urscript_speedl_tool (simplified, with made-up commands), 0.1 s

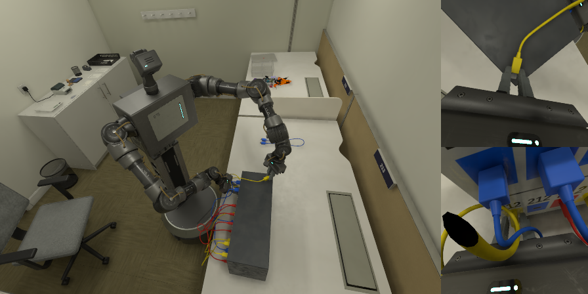R 12 1081 690, 71 68 -15, -21 1 -98, 25. L 182 913 664, -24 96 -11, -41 0 91, 15. Base. Camera 1127, -6 71 70, 100 9 0

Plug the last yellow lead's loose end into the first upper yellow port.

right: speedl(in_tool([0.000, 0.000, 0.000, 0.00, 0.00, 0.00]), a=5)
right: rq_move(177)
left: speedl(in_tool([0.000, -0.001, -0.007, 0.00, 0.00, 0.00]), a=5)
left: rq_move(255)
set_base([0.000, 0.000, 0.00])
